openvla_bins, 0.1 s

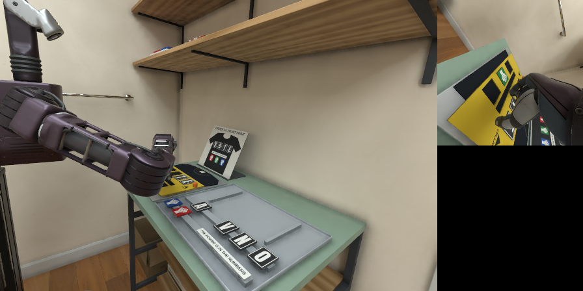R -221 123 863, 21 86 47, -61 -26 75, 35, tips 13 7 104, 12 72 105, 5 36 62, -8 34 55, -18 33 50. Camera 1186, 6 -98 -21

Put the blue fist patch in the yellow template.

138 132 113 126 130 126 111 128 128 128 128 128 128 128 128 128 128 128 128 128 128 128
